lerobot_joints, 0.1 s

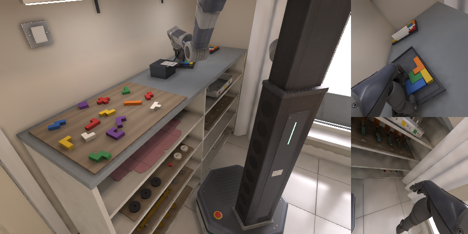R joints -24 18 143 52 25 -59 -136, 220 -331 625, -1 0 -100, 100 1 -1, 96, tips 15 -12 123, 21 106 124, 4 106 125, -13 107 122, -28 104 102. L joints 6 34 0 56 23 -60 -39, 624 195 890, -1 -2 -100, -90 44 0, 30, tips 16 -15 107, 16 -78 108, 6 -43 74, -10 -40 66, -21 -39 60. Torso joints 716. Base. Camera -620 503 1327, 81 -16 -56, -22 -98 -4
{"right_j1.pos": -24.3, "right_j2.pos": 17.5, "right_j3.pos": 143.5, "right_j4.pos": 51.6, "right_j5.pos": 24.9, "right_j6.pos": -59.2, "right_j7.pos": -136.2, "right_grip.pos": 100, "right_thumb_x.pos": 15.0, "right_thumb_y.pos": -12.1, "right_thumb_z.pos": 123.1, "right_index_x.pos": 21.1, "right_index_y.pos": 105.7, "right_index_z.pos": 124.2, "right_middle_x.pos": 4.0, "right_middle_y.pos": 106.3, "right_middle_z.pos": 125.3, "right_ring_x.pos": -12.5, "right_ring_y.pos": 106.7, "right_ring_z.pos": 121.6, "right_little_x.pos": -28.1, "right_little_y.pos": 104.4, "right_little_z.pos": 102.2, "left_j1.pos": 6.3, "left_j2.pos": 34.2, "left_j3.pos": 0.4, "left_j4.pos": 56.0, "left_j5.pos": 22.7, "left_j6.pos": -60.5, "left_j7.pos": -38.7, "left_grip.pos": 31, "left_thumb_x.pos": 15.5, "left_thumb_y.pos": -15.5, "left_thumb_z.pos": 107.3, "left_index_x.pos": 15.9, "left_index_y.pos": -78.1, "left_index_z.pos": 107.9, "left_middle_x.pos": 6.2, "left_middle_y.pos": -43.2, "left_middle_z.pos": 74.2, "left_ring_x.pos": -10.0, "left_ring_y.pos": -40.2, "left_ring_z.pos": 65.5, "left_little_x.pos": -21.0, "left_little_y.pos": -38.8, "left_little_z.pos": 59.5, "t1.pos": 716.0, "forward.pos": 0.0, "left.pos": 0.0, "turn_left.pos": 0.0}

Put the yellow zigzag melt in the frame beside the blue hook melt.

{"right_j1.pos": -24.3, "right_j2.pos": 17.5, "right_j3.pos": 143.5, "right_j4.pos": 51.6, "right_j5.pos": 25.0, "right_j6.pos": -59.2, "right_j7.pos": -136.2, "right_grip.pos": 100, "right_thumb_x.pos": 14.9, "right_thumb_y.pos": -12.0, "right_thumb_z.pos": 123.1, "right_index_x.pos": 21.1, "right_index_y.pos": 105.6, "right_index_z.pos": 124.3, "right_middle_x.pos": 3.9, "right_middle_y.pos": 106.3, "right_middle_z.pos": 125.3, "right_ring_x.pos": -12.6, "right_ring_y.pos": 106.7, "right_ring_z.pos": 121.6, "right_little_x.pos": -28.2, "right_little_y.pos": 104.3, "right_little_z.pos": 102.2, "left_j1.pos": 7.1, "left_j2.pos": 34.0, "left_j3.pos": 0.4, "left_j4.pos": 61.7, "left_j5.pos": 21.9, "left_j6.pos": -65.8, "left_j7.pos": -36.8, "left_grip.pos": 32, "left_thumb_x.pos": 14.9, "left_thumb_y.pos": -15.5, "left_thumb_z.pos": 107.0, "left_index_x.pos": 16.0, "left_index_y.pos": -78.6, "left_index_z.pos": 108.4, "left_middle_x.pos": 6.2, "left_middle_y.pos": -43.2, "left_middle_z.pos": 74.4, "left_ring_x.pos": -10.1, "left_ring_y.pos": -40.2, "left_ring_z.pos": 65.7, "left_little_x.pos": -21.0, "left_little_y.pos": -38.9, "left_little_z.pos": 59.1, "t1.pos": 716.0, "forward.pos": -0.3, "left.pos": 0.0, "turn_left.pos": 0.0}
